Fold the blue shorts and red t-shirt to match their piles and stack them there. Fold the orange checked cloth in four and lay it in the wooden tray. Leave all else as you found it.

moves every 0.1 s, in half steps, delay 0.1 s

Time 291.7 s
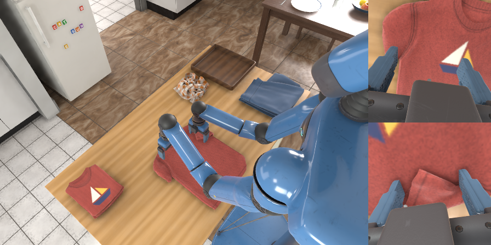C553 R513804448501600500422501562079e585749415 L477780412496600503563500578092e526747351

R500500498
R500500498500500500494
hold
R500500500500500500497
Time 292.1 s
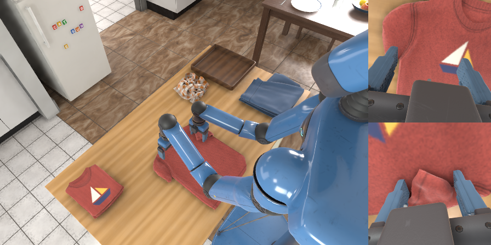C553 R514804448501600500422501562070e586749415 L477780412496600503563500578092e526747351

hold
R500498500
R500498500500500500493
hold
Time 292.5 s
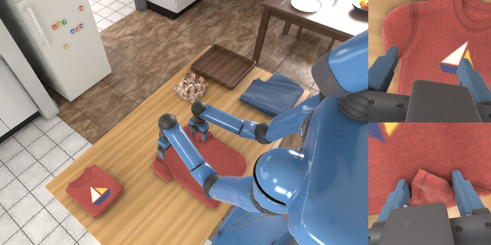C553 R513804448501600500422501562067e586749415 L477780412496600503563500578092e526747351

hold
hold
R500500500500500500490
R500500500500500500490
hold
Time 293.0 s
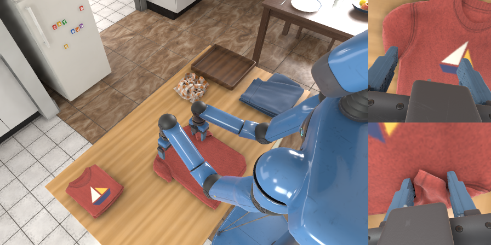C553 R513804448501600500422501562050e585749415 L477780412496600503563500578092e526747351

hold
R502500500500500500492
hold
hold
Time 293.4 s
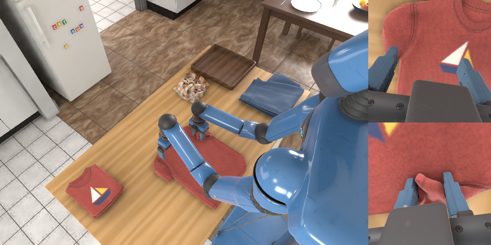C553 R514804448501600500422501562042e586749415 L477780412496600503563500578092e526747351

hold
R500498500500500500492
hold
hold
hold
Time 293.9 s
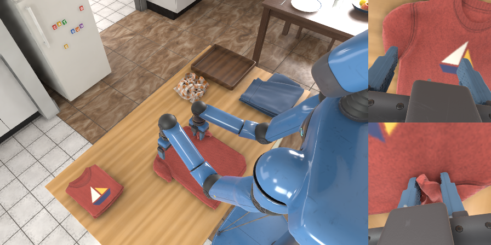C553 R514804448501600500422501562034e586749415 L477780412496600503563500578092e526747351

R500500498500500502490
R500500498500500502490
hold
hold
R500500500500500500493
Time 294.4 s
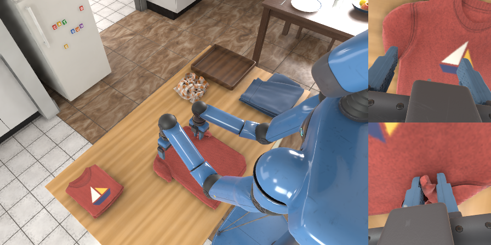C553 R514804448500600500422500562024e586750415 L477780412496600503563500578092e526747351

hold
hold
R500498500
R500498500500500500492
hold
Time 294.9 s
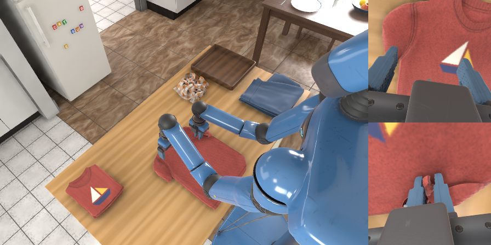C553 R514804448500600500422500562017e586750415 L477780412496600503563500578092e526747351

hold
hold
R500500500500500500495
hold
hold
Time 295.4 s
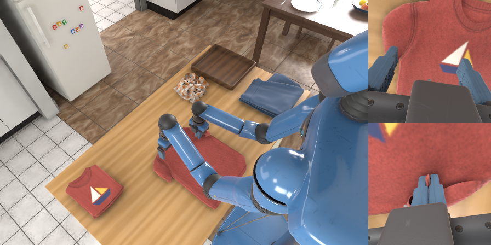C553 R513804448500600500422500562005e586750415 L477780412496600503563500578092e526747351

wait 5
R502488502498500502500
R503476505495500503500
R507466507493502505500
R510462512489502508500
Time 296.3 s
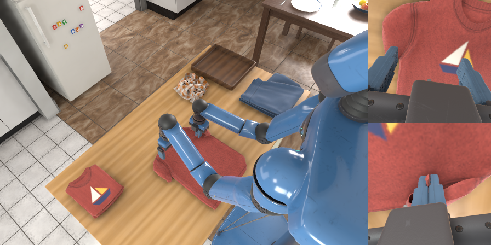C553 R514802449499600498422500562005e586750415 L477780412497600503563500578092e526747351

R512466516486500510500
R512474516486500512500
R514484518484500514500
R515492522482500514500
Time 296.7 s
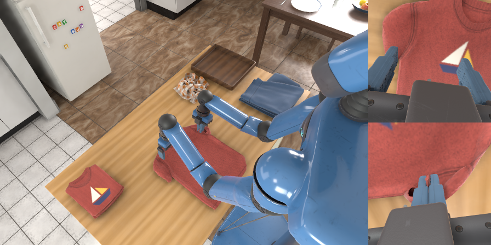C553 R516794452491599489422500563005e589750418 L477780412496600503563500578092e526747351

R518494527480500515500
R520496529477500517500
R522498531477500519500
R520498531479500519500
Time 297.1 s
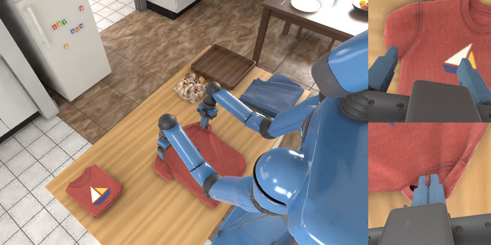C553 R520793457479594473422501563005e593750423 L477780412497600503563500578092e526747351

R518498527479500517500
R519502525480500515500
R517510525482500516500
R515518524484500514500
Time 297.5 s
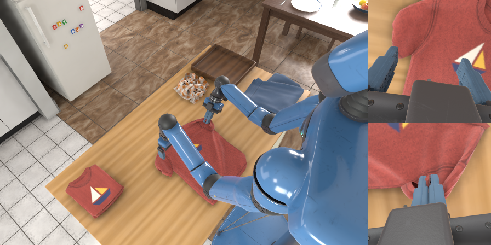C553 R524793464467585458422500563005e597750428 L477780412496600503563500578092e526747351

R515524522484500514500
R515526520484502512500
R512524516489502508500
R508518511493500507500
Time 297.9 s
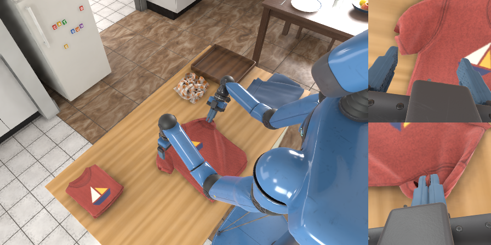C553 R528798469458574448422501563005e598748434 L477780412496600503563500578092e526747351

hold
R502502500
R500502500500500500500
hold
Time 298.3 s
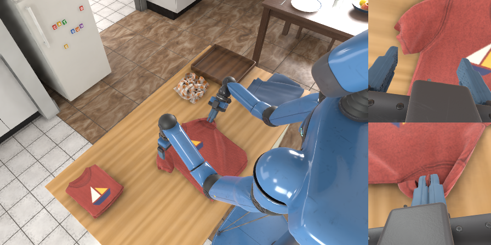C553 R529800470456571445422500563005e598747436 L477780412496600503563500578092e526747351

hold
R500500500500500500510
R500500500500500500532
hold
R500500500500500500540
R502500502500500500540
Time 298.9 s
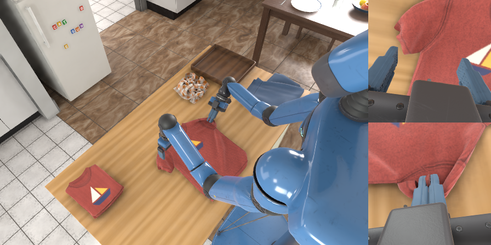C553 R529801470456571445422500563005e598747437 L477780412496600503563500578092e526747351

R501498504500498500540
R505496507502498500531
R510492512502500498523
R519486521505502497500
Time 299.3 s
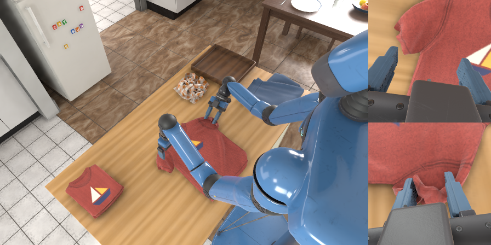C553 R529800471456571445422500562049e598746437 L477780412496600503563500578092e526747351

R522480527507500495508
R517478521509500493500
R510478514509500491504
R505482505507502491500
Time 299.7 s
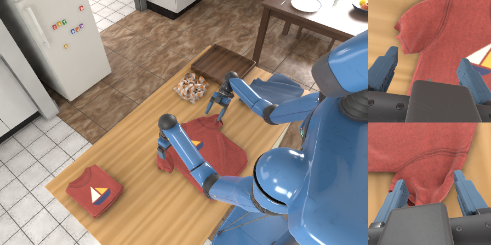C553 R533797476458575449422500563072e599746438 L477780412496600503563500578092e526747351

R502484498507504493504
R503484494505506491500
R505484497506508489503
R505484495506508489500
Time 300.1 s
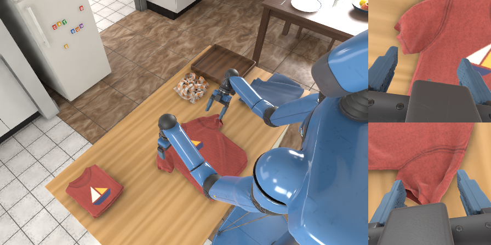C553 R534793476463581455424502565080e600747436 L477780412497600503563500578092e526747351

R505486495506512489504
R505486493504514488500
R507486491504516486500
R507484491504520486500
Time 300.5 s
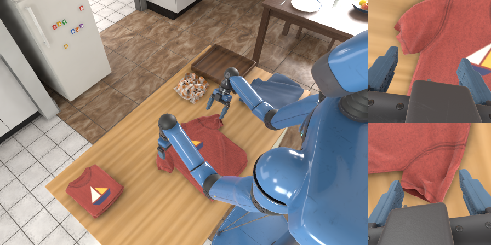C553 R536790475466586461431505572087e600749433 L477780412496600503563500578092e526747351

R508484489504522486505
R510488487504522486500
R508488485504524486500
R508486485504526486500
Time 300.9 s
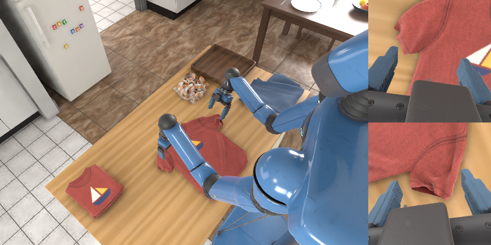C553 R537786473470590469445509583092e601751428 L477780412496600503563500578092e526747351

R508486485504528486500
R508488483506530487500
R511490481506532487500
R508490483504526488500
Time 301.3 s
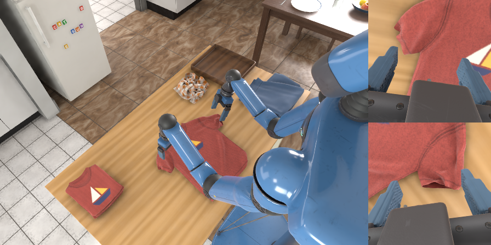C553 R539783470474594479465511593092e603753423 L477780412496600503563500578092e526747351

R506492489503518492500
hold
R500500498500502500500
hold
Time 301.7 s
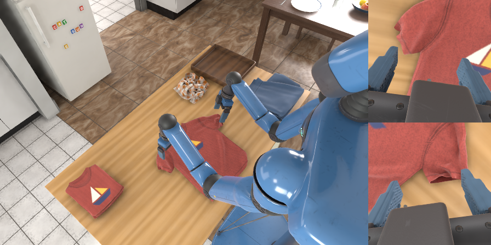C553 R540782467477596485480510597092e604755420 L477780412496600503563500578092e526747351

hold
B500500499
B501499491
B502498477
B502496462
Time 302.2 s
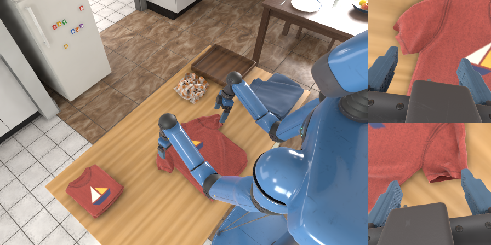C553 R542782468477596486482510598092e605755420 L478780413497600503564500577092e526747352

L501498504500498500500 B503495448
L504498503 B504494439
L504498501500500500500 B504493434
B503493434
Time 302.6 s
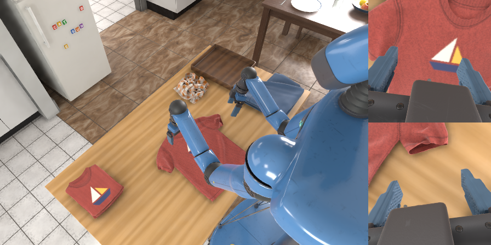C553 R562782479475596489496510599092e617755422 L490780435497600504574499567092e529747366

B503494438
B503495446
L498500498 B503496458
B502497473
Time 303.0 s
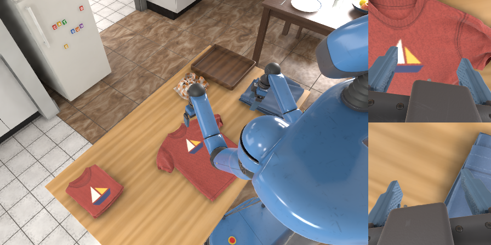C553 R589782487473596494515510598092e632755421 L511780458498600504586500551092e536747383

B500499488
hold
hold
hold
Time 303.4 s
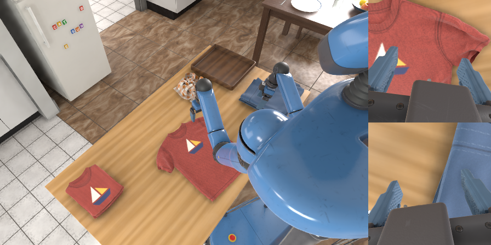C553 R597782489473596496520510597092e636755421 L517780463498600504588500547092e538747387

hold
hold
R498500484500502498500 L498502502500498500500
R493500461503504496500 L492504501500494500500
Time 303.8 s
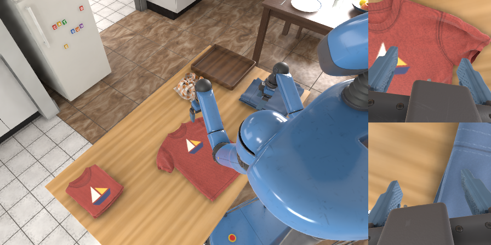C553 R596782489473596496520510597092e636755421 L517780463498600504588499547092e538747387

R486502439503506496500 L486504500500490500500
R482504425503510494500 L482506499500488500500
R481508421503512494500 L482508501500488500500
R479510420503512494500 L483510504498488500500
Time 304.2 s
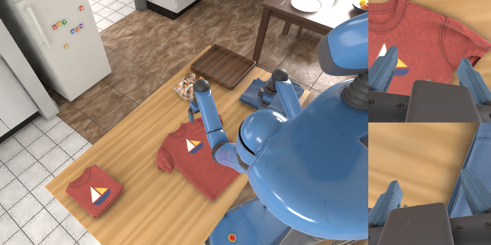C553 R594783476476597499526507596092e638758410 L514782463498600504585499553092e537746388

R479510422501512494500 L487512504498490502500
R477510424501512494500 L487514504500490502500
R474512426501512496500 L487514504500490500500
R470512425499514496500 L490514503500492500500
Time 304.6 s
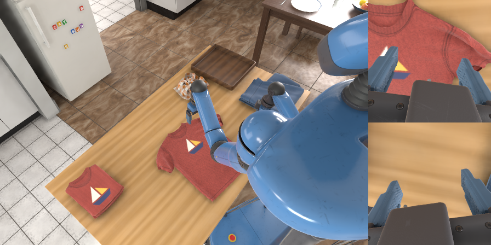C553 R589785459481598503535504593092e642760397 L511785464497600503580501560092e536746389

R468512425499514494500 L492514503500492500500
R466512424499516494500 L491514505500494500500
R462512424497520493500 L491514507500494498500
R459514421493522491500 L491514507498494498500
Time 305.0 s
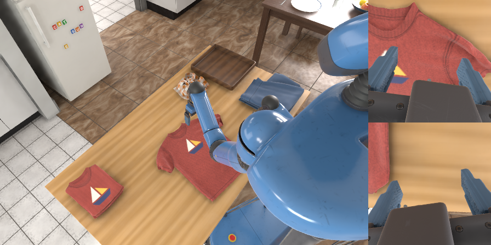C553 R582788442486599505546502589092e646760391 L508788465497600502576501565092e535745389

R457518419493524491500 L493516505498494498500
R457520421493524491500 L493518505498494498500
R458520425493522491500 L493520505498494500500
R461524432493520491500 L495522503500496500500
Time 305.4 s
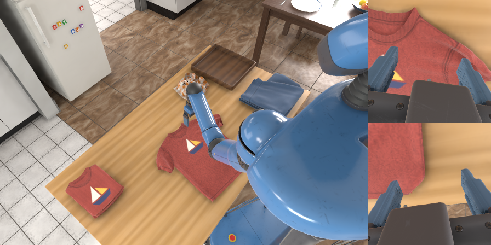C553 R572792424494600503562501579092e645760392 L507792466499600501573500568092e533743391

R466530443495514493500 L498528502500498498500
R470532455497510495500 L498534502
R478536473 L498538502500498500500
R488536486 L500538500
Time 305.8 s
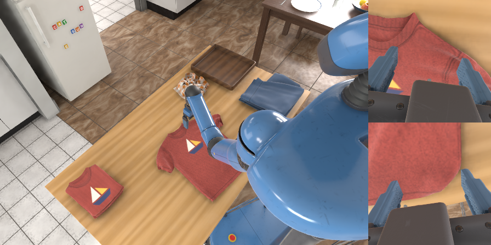C553 R564798411500600501571499570092e640760393 L506798467500600500572500570092e533743392

R495522495 L502524500
hold
L500498500
hold
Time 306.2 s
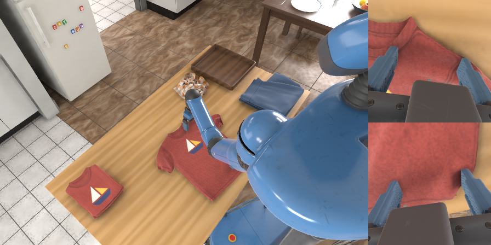C553 R563803410500600500571500570092e639760393 L506804467500600500571500570092e533743392

hold
R500502500 L500500500
R500504500 L500504500
R500506500
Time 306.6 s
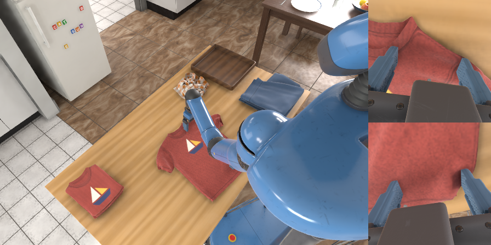C553 R563804410500600500571500570092e639760393 L506804467500600500571500570092e533743392

R500508498 L500502500
R500508498 L500504498
R500508500
R500508500500500500496 L500502498500500500496
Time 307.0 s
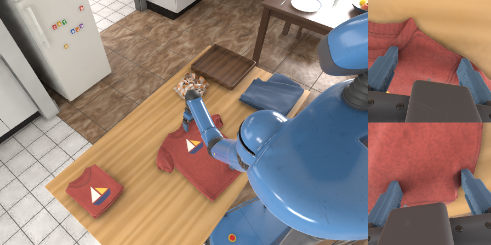C553 R563805409500600500571500570092e640760393 L506805467500600500571500570092e533743392

R498510498 L498504498
R497508495500500500490 L495504495500500500490
R495508493 L493504495
R495508493500500500493 L495504495500500500490
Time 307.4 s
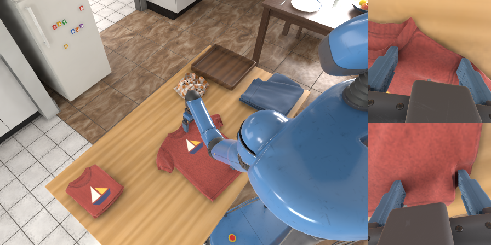C553 R562805409500600501571500570082e639760393 L505805466500600500571500570088e533743391

R495508495 L495504495500500500493
R495506495498500500494 L495506495500500500490
R495506495 L495506495500500500495
R495508495500500500495 L495504493498500500491
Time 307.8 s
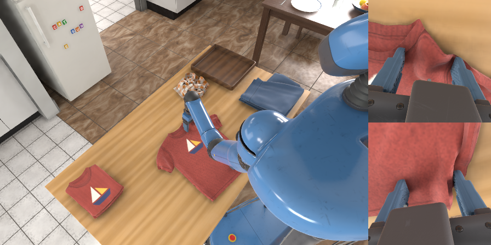C553 R561805408500600500571500570070e638760393 L504805465500600501571500571070e532744391

R495508493 L495506493
R495508493498500500493 L495506495500500500495
R495506495 L495506493
R495506495500500500494 L495506493500502500494
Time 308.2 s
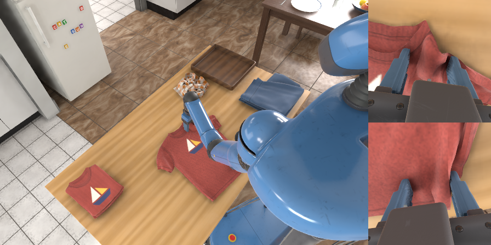C553 R560805407500600500571500570058e637760393 L503805465499600500571500571058e532744390

R495508493 L495506493
R495508495498500502494 L495506493498500500494
R495508495 L493508493
R495508495500500500494 L493506493500500498494
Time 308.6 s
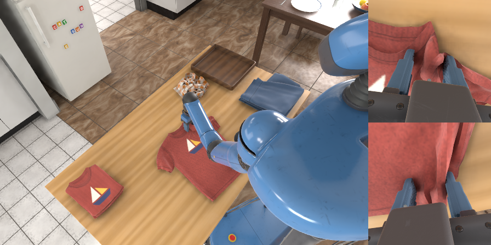C553 R559805406500600500571500570046e637760393 L502805463499600500571500570046e532744389

R493508493 L493506493
R493508493498500500494 L495506493500500500495
R495506495 L495508493
R495506495500500500494 L495508495498500500493
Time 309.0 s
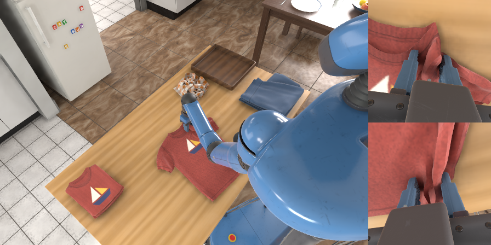C553 R558805405500600500571500570035e636759393 L501805462500600501571500570035e531745388

R495508495 L495508493
R495508495498500500494 L495506493500500500495
R493506495 L495508493
R493508493500500502493 L495508493500500500494
